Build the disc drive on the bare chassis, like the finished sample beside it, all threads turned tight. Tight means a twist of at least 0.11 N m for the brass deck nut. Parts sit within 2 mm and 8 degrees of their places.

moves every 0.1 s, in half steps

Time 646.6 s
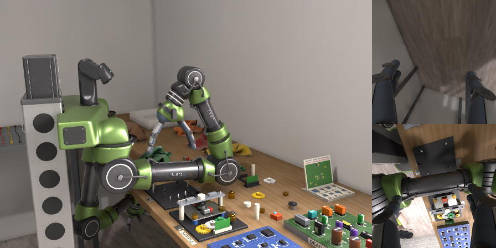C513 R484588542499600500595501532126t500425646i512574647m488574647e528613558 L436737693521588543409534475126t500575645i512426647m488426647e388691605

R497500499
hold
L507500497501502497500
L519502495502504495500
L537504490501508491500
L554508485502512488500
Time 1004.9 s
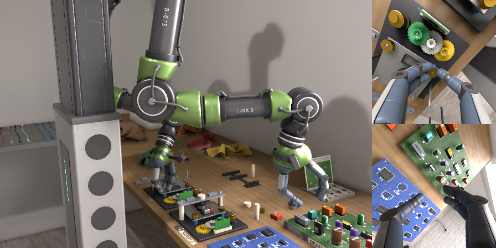C513 R571599461540591499591460491037t500472645i512527646m488526646e479535464 L477625544501600500436501423008t500513645i512489646m488487646e411530563

L499500503499640503500t500490496i500506498m500505498
L499500503501600502500t500497499i500502500m500501500
L501500502501546502500t500501500i500499500m500499500
L502500499501474502500t500502500i500498500m500497500
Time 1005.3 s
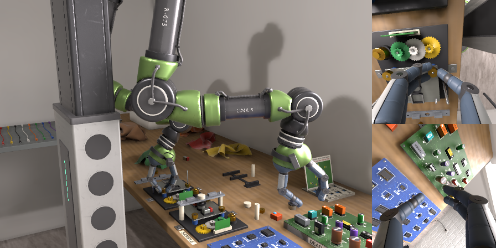C513 R571599461540591499591460491037t500472645i512527646m488526646e479535464 L476625545501600500404500472010t500515646i512488646m488487646e417532568

L502500499501416502500t500503500i500497500m500496500
L499500498500378500500i500496500m500496500
L500500500500362500500t500502499m500498500
L500500500500358500500i500497500m500501500
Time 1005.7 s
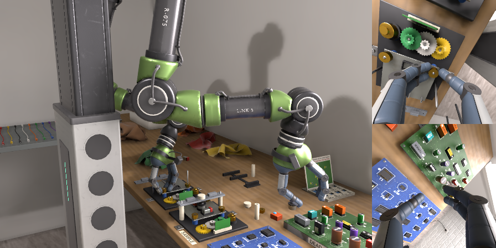C513 R571599461540591499591460491037t500472645i512527646m488526646e479535464 L477625545500600500434500425017t500518646i512486646m488483646e412530563

L502500499500356500500i500497500m500501500
L500500500500356500500
L500500500499364498500t500497500i500501501m500502501
L498500501499404498500i500502501m500503501
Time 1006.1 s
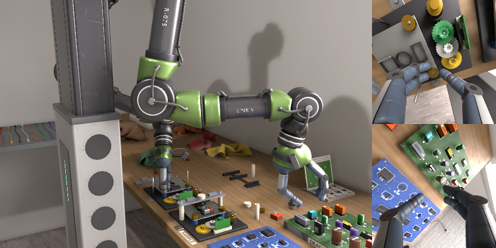C513 R571599461540591499591460491037t500472645i512527646m488526646e479535464 L477625545499600501509501400017t500518645i512484646m488484646e402526559

L498500501499458498500t500496501i500503501m500500501
L497502499499530498500t500496500i500504500m500498500
L497502499499588498500t500501500i500504500
L497502499500626500500i500505500
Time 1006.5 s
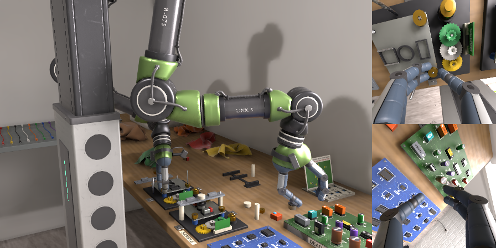C513 R571599461540591499591460491037t500472645i512527646m488526646e479535464 L477625544500600500511500401013t500516646i512487646m488484646e401525559

L497502499500642500500t500495498i500502499m500504499
L497502499499646503500t500489496i500505498m500508498
L496500501499648503500t500485495i500508497m500511497
L496500501501648502500t500487495i500508497m500508498
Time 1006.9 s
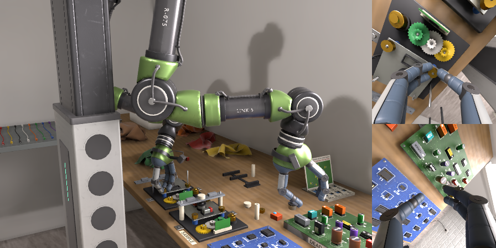C513 R571599461540591499591460491037t500472645i512527646m488526646e479535464 L477625544501600500436501423009t500514645i512489646m488486646e411530563

L497500503501640502500
L499500503501602502500
hold
L501500502501524502500
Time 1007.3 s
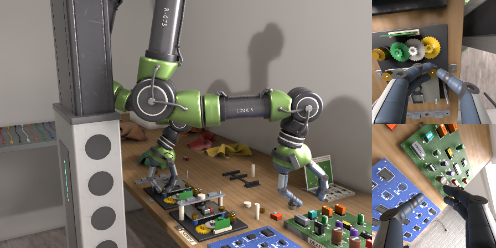C513 R571599461540591499591460491037t500472645i512527646m488526646e479535464 L476625545501600500404501474008t500513645i512489646m488488646e418532568

L500500500
hold
hold
L500500500500500500500t500494498i500505498m500502499
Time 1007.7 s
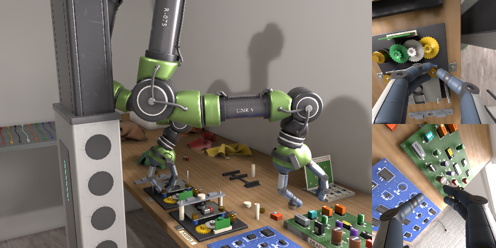C513 R571599461540591499591460491037t500472645i512527646m488526646e479535464 L476625545500600500403500477008t500513645i512488646m488488646e418533568

L500500500500496500500t500501500i500501500m500501500
L500500500500494500500t500502500i500499500m500499500
L500500500500488500500t500502500i500497500m500497500
L500500500500460500500t500503500i500496500m500496500
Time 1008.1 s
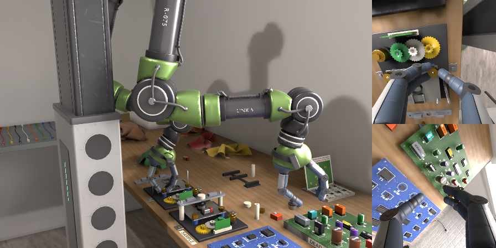C513 R571599461540591499591460491037t500472645i512527646m488526646e479535464 L477625545500600500404500472013t500516645i512487646m488486646e418533568

L499500498500426500500t500505500i500492500m500493500
L499500498500400500500t500506500i500491501m500493501
L499500498500386500500t500504500
L502500499500382500500i500495501m500496501
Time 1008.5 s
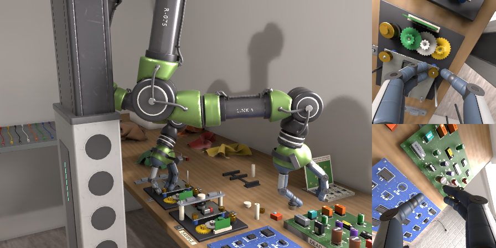C513 R571599461540591499591460491037t500472645i512527646m488526646e479535464 L477625544500600501433500426025t500522645i512480646m488480646e413531564

L500500500498380501500t500497500i500501500m500501500
L501502502500380500500t500494498i500502500m500504499
L501502502499386498500t500487495i500507498m500510497
L500500500499420498500t500481492i500514495m500515495
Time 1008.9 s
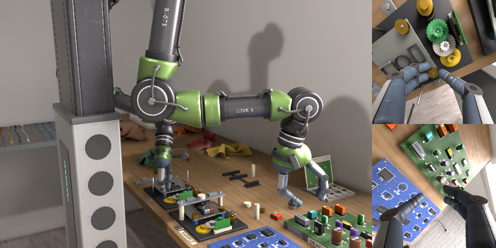C513 R571599461540591499591460491037t500472645i512527646m488526646e479535464 L477625544499600500493500400013t500515643i512485645m488485645e405527559

L500500500499460498500t500480491i500516494m500517494
L500498500499490498500
L500498500500510500500t500481491i500512495m500515494
L500498500500536500500
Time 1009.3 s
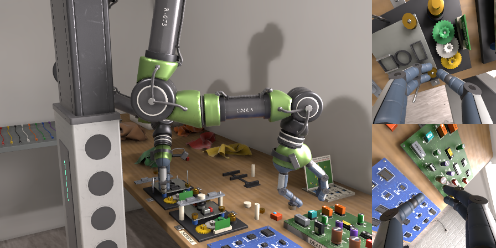C513 R571599461540591499591460491037t500472645i512527646m488526646e479535464 L477626544500600500500500400008t500513643i512488644m488487645e402526558

L498498501500564500500m500515494
L498498501500584500500i500512496
L499500503500594500500
L499500503500596500500
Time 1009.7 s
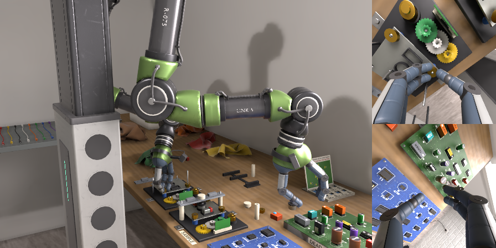C513 R571599461540591499591460491037t500472645i512527646m488526646e479535464 L477625544500600500457500410007t500512642i512488644m488488644e407529561

L501500502500598500500
L501498502498598501500
L501498502499592503500
L503498501501568502500i500514494m500512495
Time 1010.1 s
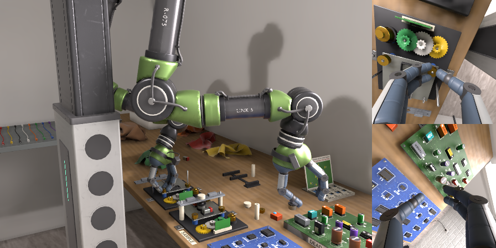C513 R571599461540591499591460491037t500472645i512527646m488526646e479535464 L476625545500600500418500443007t500512642i512488645m488489644e414531565

L502500499
hold
hold
hold
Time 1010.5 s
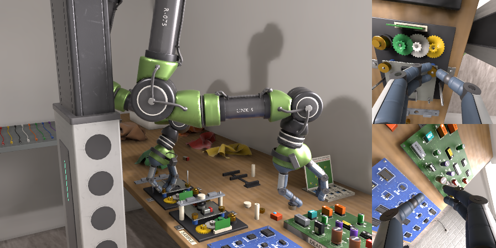C513 R571599461540591499591460491037t500472645i512527646m488526646e479535464 L476625545500600501412500452007t500512642i512488645m488489644e416532566

L502498499498516501500
L502498499498528501500
L502500499500540500500
L502500499500542500500
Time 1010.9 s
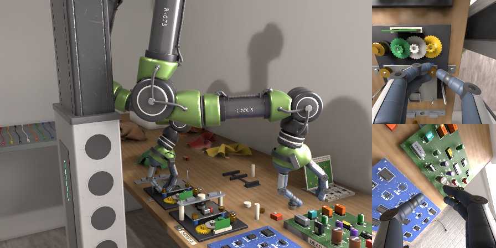C513 R571599461540591499591460491037t500472645i512527646m488526646e479535464 L476625545500600500406500466007t500512642i512488645m488489644e417532567

L502500499500532500500
L502500499500520500500
hold
L502500499500506500500t500486494i500511495m500509497
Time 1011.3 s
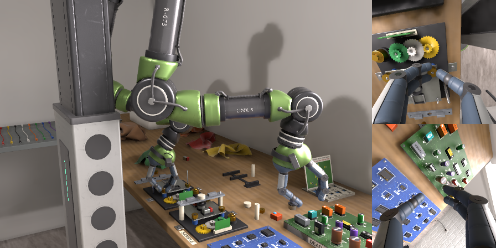C513 R571599461540591499591460491037t500472645i512527646m488526646e479535464 L476625545500600500403500476007t500513642i512488645m488489644e418533568

L502498499500502500500t500495498i500504499m500503499
L502498499500498500500t500501500i500499500m500499500
Lt500502500i500498500m500498500
L501500497i500498500m500498500
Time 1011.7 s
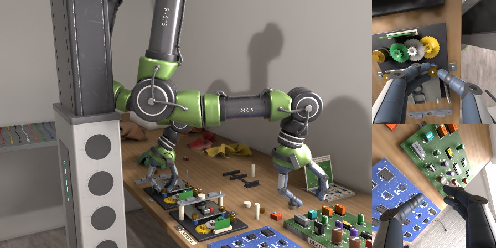C513 R571599461540591499591460491037t500472645i512527646m488526646e479535464 L476625545500600500403500475012t500516643i512486645m488487645e418533568

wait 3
L500500500t500501499i500499500m500499499
hold
L500500500500498500500
Lm500499500
L499500498500478500500
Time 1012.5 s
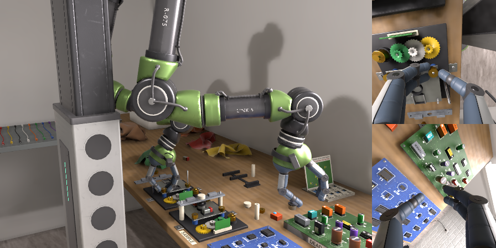C513 R571599461540591499591460491037t500472645i512527646m488526646e479535464 L477625545500600500403500475015t500517642i512484645m488485644e418533568

L499500498500446500500
L500500500500414500500
L500500500500396500500t500499501
L500500500499388498500
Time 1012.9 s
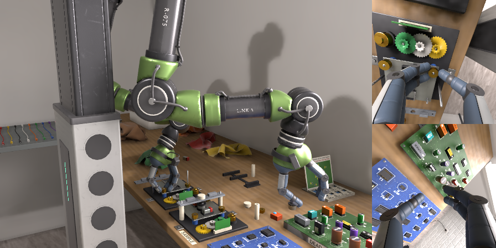C513 R571599461540591499591460491037t500472645i512527646m488526646e479535464 L477625545500600500420500439015t500517642i512484645m488485644e414531565

L499500498499386498500
L500498500500386500500t500503502i500499501m500497502
L500498500500386500500t500495498i500505499m500504500
L500500500500406500500t500484493i500514495m500512496
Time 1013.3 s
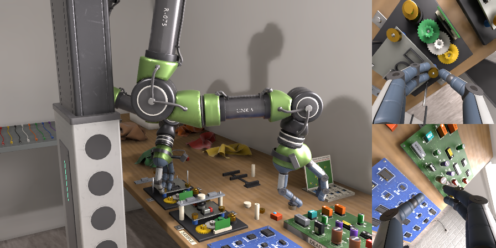C513 R571599461540591499591460491037t500472645i512527646m488526646e479535464 L477625545500600501474500404016t500517644i512485645m488484645e406528560

Lt500479490i500517493m500517494
L500498500499480498500i500513495
L500498500499500498500t500482492i500513495m500515494
L498498501500520500500i500511496m500516494
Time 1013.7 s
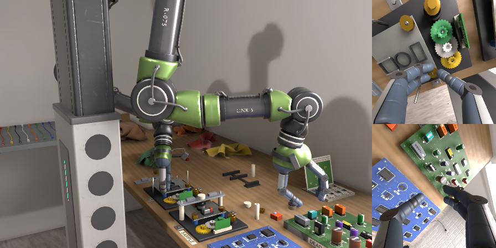C513 R571599461540591499591460491037t500472645i512527646m488526646e479535464 L477626544500600500497500400008t500514642i512491644m488486645e403527559

L498498501500548500500t500482492
L498500501500570500500
L498500501500584500500
L498500501498588501500i500513495
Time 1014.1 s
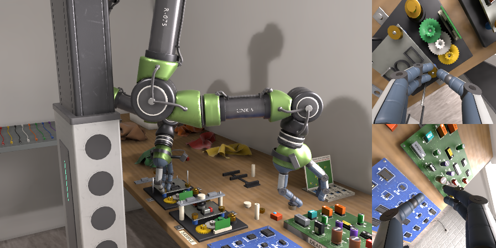C513 R571599461540591499591460491037t500472645i512527646m488526646e479535464 L477625544500600500465501406007t500513643i512490645m488489645e407528561

L500498500498590501500
L500500500500590500500
L500500500500590500500i500516492m500511495
L502500499501576502500
